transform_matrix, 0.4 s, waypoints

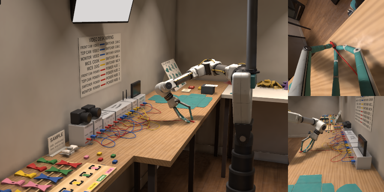R 396 -339 16, -61 -21 -77, 72 25 -64, 11, tips 0 -22 200, 6 3 200, -6 3 199. Base. Camera -151 1937 717, 35 -91 -22, -93 -36 0
matrix: -0.325 0.725 -0.608 0.396 0.946 0.248 -0.210 -0.339 -0.002 -0.643 -0.766 0.016; gripper: 0.011; thumb: 0.000 -0.022 0.200; index: 0.006 0.003 0.200; middle: -0.006 0.003 0.199
base: 0.000 0.000 0.000

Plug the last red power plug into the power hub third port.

matrix: -0.325 0.725 -0.608 0.397 0.946 0.247 -0.210 -0.339 -0.002 -0.643 -0.766 0.016; gripper: 0.000; thumb: 0.000 -0.011 0.199; index: 0.005 0.003 0.200; middle: -0.005 0.003 0.200
